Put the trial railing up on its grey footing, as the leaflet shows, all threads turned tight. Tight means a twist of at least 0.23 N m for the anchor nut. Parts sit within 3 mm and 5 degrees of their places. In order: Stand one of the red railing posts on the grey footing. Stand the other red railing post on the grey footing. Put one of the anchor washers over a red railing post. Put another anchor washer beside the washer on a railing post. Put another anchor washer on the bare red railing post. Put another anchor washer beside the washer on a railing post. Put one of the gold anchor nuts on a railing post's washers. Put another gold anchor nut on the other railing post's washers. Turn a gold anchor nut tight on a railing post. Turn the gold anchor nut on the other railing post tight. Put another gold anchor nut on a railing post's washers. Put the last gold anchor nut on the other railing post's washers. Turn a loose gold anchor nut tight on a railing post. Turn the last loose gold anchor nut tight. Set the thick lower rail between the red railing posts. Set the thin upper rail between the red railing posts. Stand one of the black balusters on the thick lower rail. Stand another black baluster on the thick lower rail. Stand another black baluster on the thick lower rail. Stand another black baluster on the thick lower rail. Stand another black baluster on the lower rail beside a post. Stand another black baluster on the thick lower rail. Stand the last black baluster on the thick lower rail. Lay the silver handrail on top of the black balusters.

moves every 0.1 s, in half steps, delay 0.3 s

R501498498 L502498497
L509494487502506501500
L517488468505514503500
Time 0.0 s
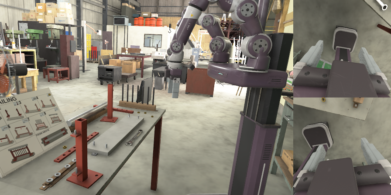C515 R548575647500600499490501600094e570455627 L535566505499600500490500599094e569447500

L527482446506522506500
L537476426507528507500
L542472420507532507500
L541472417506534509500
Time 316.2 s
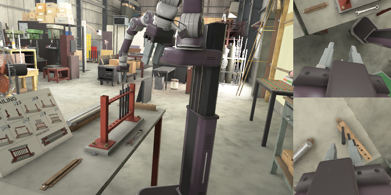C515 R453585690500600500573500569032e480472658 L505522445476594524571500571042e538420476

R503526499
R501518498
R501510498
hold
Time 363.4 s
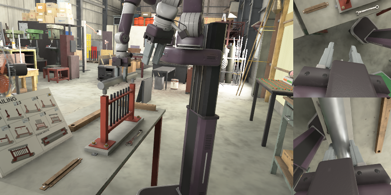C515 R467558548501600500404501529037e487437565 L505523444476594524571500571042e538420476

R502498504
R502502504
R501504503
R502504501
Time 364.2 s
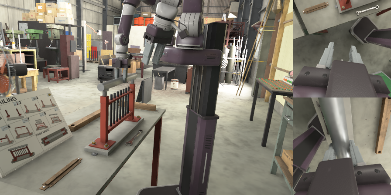C515 R467561548501600500404501529037e486439565 L505523445476594524571500571042e538420476

R502506504
R502504501
R502502501
R502504504
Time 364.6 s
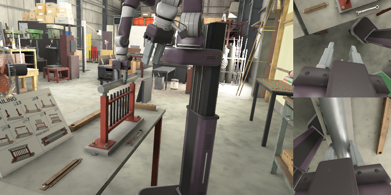C515 R467563549501600500404501529037e485441564 L505523445476594524571500571042e538420476

R502504504
R503504502
R502504501
R502502501
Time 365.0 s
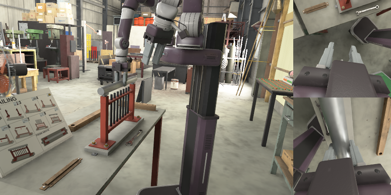C515 R467565548501600500404501529037e484443563 L505523444476594524571500571042e538420476

R501500503
R501494503
hold
hold
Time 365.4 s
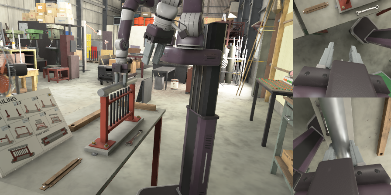C515 R467567548501600500404501529037e484444563 L505523445475594524571500571042e538420476

hold
R503494502
hold
R503498502499500502519
hold
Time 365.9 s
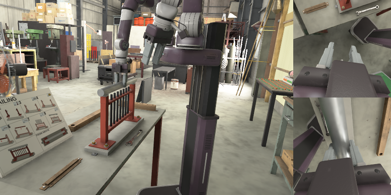C515 R467567548501600500404501529037e484444563 L505523444476594524571500571042e538420476

hold
hold
hold
hold
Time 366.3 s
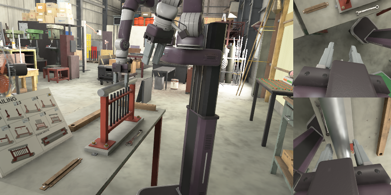C515 R467567548500600500404500529056e484444563 L505523444475594524571500571042e538420476

hold
hold
R502498504
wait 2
R501472506
R501442506500500500524
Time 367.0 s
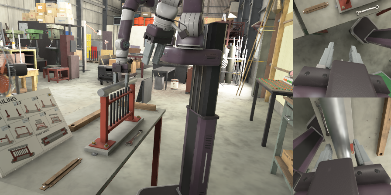C515 R468567548500600500404500529056e484444563 L505523444476594524571500571042e538420476

R507414507
R517398514
R537404532
R554422548
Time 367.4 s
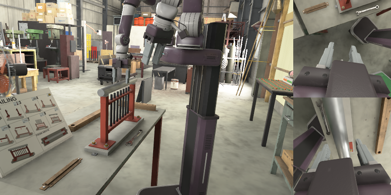C515 R468559549500600500404500529080e486439565 L505523444476594524571500571042e538420476

R558442553
R557460552
R544476539
R528484526
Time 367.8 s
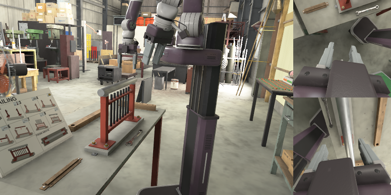C515 R476539556499600499404500529080e499422575 L505523445476594524571500571042e538420476

R514492514
hold
R501498503
R501498503
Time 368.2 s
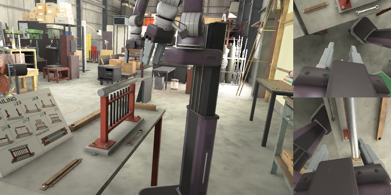C515 R484535563500600499404500529080e508416583 L505523445475594524571500571042e538421476

hold
hold
hold
hold
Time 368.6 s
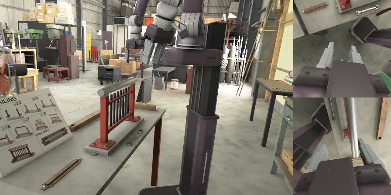C515 R484534563500600500404500529080e508415583 L505523445476594524571500571042e538420476

hold
hold
hold
hold
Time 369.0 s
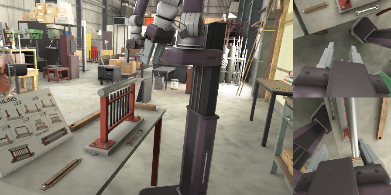C515 R485534563500600500404500529080e508415583 L505523445475594524571500571042e538420476

hold
hold
hold
hold
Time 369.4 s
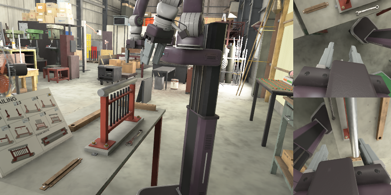C515 R485534563500600500404500529080e508415583 L505523445475594524571500571042e538420476

done
